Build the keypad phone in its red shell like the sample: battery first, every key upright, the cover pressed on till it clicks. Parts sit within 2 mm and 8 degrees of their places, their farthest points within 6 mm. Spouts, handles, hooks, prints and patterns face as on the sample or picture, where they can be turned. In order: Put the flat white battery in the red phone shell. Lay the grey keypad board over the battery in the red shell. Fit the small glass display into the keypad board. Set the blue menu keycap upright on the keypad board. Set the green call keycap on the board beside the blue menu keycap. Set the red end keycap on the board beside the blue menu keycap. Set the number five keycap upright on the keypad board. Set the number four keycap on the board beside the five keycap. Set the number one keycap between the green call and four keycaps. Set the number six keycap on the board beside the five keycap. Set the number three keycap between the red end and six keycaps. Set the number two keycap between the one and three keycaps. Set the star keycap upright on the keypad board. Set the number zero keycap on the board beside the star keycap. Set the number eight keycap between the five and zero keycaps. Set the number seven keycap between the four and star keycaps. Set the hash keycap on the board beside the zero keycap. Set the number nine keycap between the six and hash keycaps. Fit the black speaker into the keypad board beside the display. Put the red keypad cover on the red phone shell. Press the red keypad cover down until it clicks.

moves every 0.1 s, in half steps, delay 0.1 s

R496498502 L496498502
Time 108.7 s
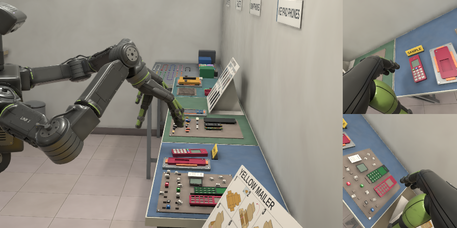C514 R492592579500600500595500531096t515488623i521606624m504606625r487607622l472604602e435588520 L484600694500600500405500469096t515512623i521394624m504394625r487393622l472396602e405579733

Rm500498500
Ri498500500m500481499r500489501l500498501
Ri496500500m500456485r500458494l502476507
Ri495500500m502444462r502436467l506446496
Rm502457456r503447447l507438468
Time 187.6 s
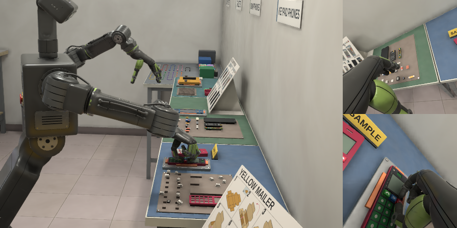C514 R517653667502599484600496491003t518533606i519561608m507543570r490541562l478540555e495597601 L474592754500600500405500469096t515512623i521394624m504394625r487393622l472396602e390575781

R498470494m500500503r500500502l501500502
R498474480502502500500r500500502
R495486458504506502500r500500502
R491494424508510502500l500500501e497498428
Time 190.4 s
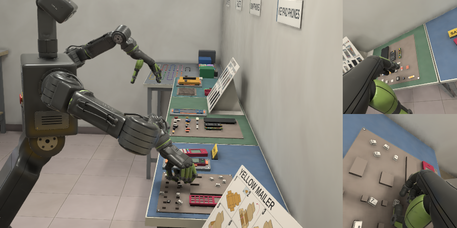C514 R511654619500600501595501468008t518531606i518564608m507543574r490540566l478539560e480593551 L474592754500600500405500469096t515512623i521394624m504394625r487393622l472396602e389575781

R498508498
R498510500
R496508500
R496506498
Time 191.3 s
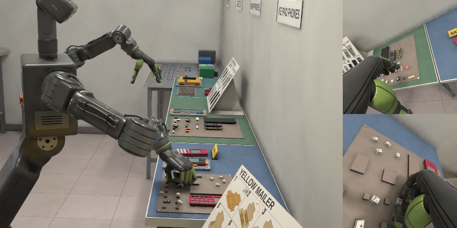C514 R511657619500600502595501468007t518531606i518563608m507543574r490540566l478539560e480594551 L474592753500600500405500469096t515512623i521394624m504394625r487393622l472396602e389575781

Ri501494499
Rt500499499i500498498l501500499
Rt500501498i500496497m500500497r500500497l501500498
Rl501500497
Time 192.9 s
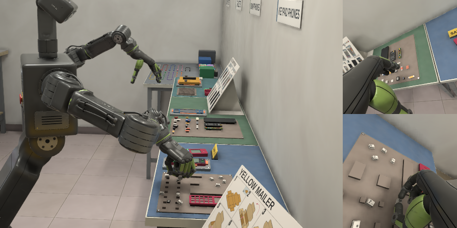C514 R511649619500600501595500469002t518534606i519558608m507543565r490541558l478541553e480591550 L474592753500600500405500469096t515512623i521394624m504394625r487393622l472396602e389575781

R499488560500442500500e510488510
R499496578500426500500e512490514
R497498586500416500500e512492516
R497500590500412500500e514494516
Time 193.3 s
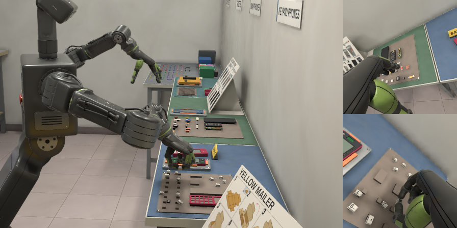C514 R511646631500600501600500508002t518534606i519558608m507544564r490541558l478541553e482589552 L474592753500600500405500469096t515512623i521394624m504394625r487393622l472396602e390575781

R497500590502412500500e518492526
R497498590502412500500e522490532
R497498590502412500500e529486546
R497500590502412500500
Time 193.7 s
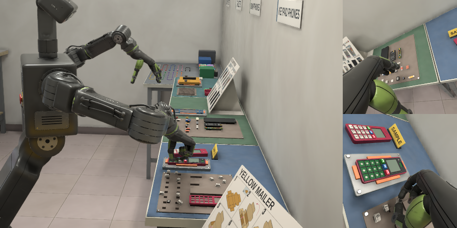C514 R510646650499600500575500567002t518534606i519558608m507544564r490541558l478541553e486587558 L474592753500600500405500469096t515512623i521394624m504394625r487393622l472396602e390575781

R495498586502414500500e535476570
R497498572504428500500e529480566
R499500554504448500500
R498514528502470500500
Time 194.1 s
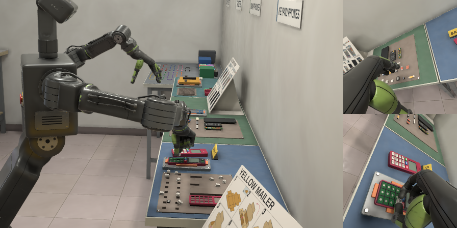C514 R510646668500600500524500597002t518534606i519558608m507544564r490541558l478541553e493583571 L474592754500600500405500469096t515512623i521394624m504394625r487393622l472396602e389575781

R498524508500488500500
R498518498
hold
R498500498
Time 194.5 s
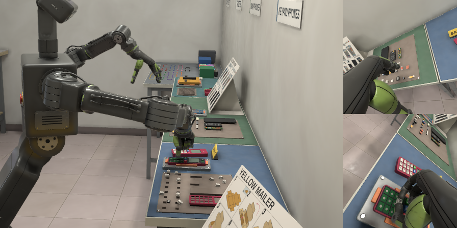C514 R510650672500600501510499599002t518534606i519558608m507544564r490541558l478541553e494585576 L474592754500600500405500469096t515512623i521394624m504394625r487393622l472396602e389575781

hold
hold
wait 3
R498496496
hold
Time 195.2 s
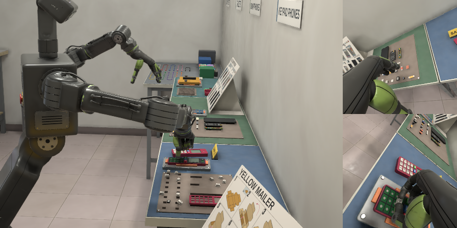C514 R510650672500600501510499599002t518534606i519558608m507544564r490541558l478541553e494586576 L474592754500600500405500469096t515512623i521394624m504394625r487393622l472396602e389575781

hold
hold
R498500498
R498504498502500502500
R498508498502500506500
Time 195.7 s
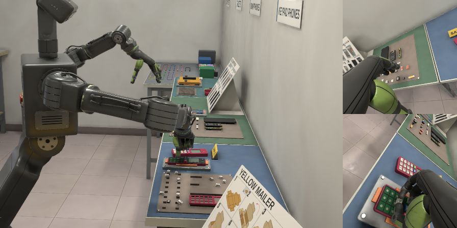C514 R510650672499600501510499599002t518534606i519558608m507544564r490541558l478541553e494585576 L474592754500600500405500469096t515512623i521394624m504394625r487393622l472396602e389575781

R500510498502500506500
R498508498502500504500
R498506498
R498502498500500502500
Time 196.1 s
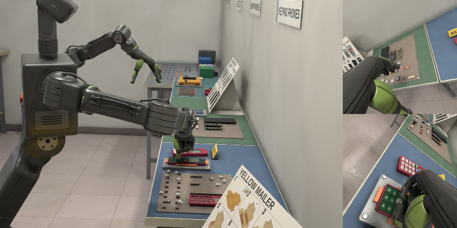C514 R510652672496600502510498599002t518534606i519558608m507544564r490541558l478541553e494587576 L474592754500600500405500469096t515512623i521394624m504394625r487393622l472396602e389575781

Ri500497499r500501500
Rt500501500i500499500
Rt500499500i500501500r500499500
Rt500496500i500503500r500499500
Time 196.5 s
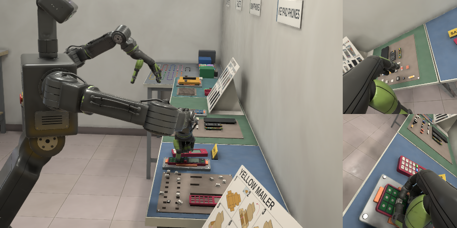C514 R510652673495600502510498599002t518534606i518558608m507544564r490542558l478541553e494588576 L474592754500600500405500469096t515512623i521394624m504394625r487393622l472396602e389575781

Ri500504500
Rt500499500i499504500m500499503r500500502l500500502
Rm500500506r500498503l500499504
Rm500499507r500499506
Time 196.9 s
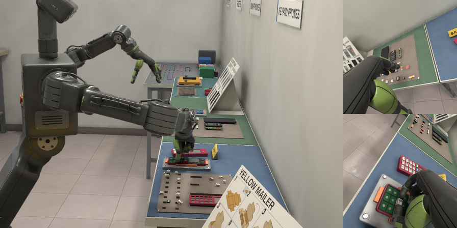C514 R510652672495600502510498599007t517531606i518562608m507544566r490541559l478541554e494588576 L474592754500600500405500469096t515512623i521394624m504394625r487393622l472396602e389575781

Rm499500506l500500503
Rm499500504l500500502
Rr500500502
R500496496t500501500i500498499m500500502r500500502l501499502
R500482496i500499499l501500501
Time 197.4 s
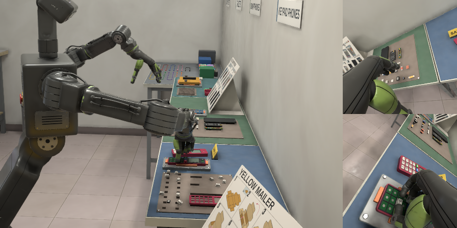C514 R510652672495600502510498599007t518531606i518563608m506543573r490540564l478540558e494588576 L474592754500600500405500469096t515512623i521394624m504394625r487393622l472396602e389575781

R498470496l501500501
R498472484500502502500l500500501
R499484462500506502500
R501492426500510506500
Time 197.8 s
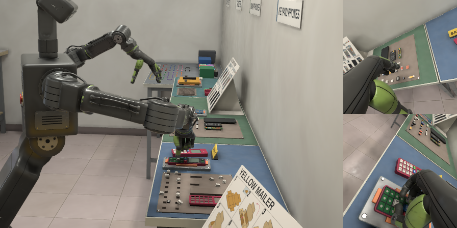C514 R510648671494600502511499599005t518532606i518562608m506543574r490540566l479540559e493586574 L474592754500600500405500469096t515512623i521394624m504394625r487393622l472396602e389575781

R501496396502512508500e465494416
R502500380502512510500e453490405
R502500376500514512500
R500498376500514512500
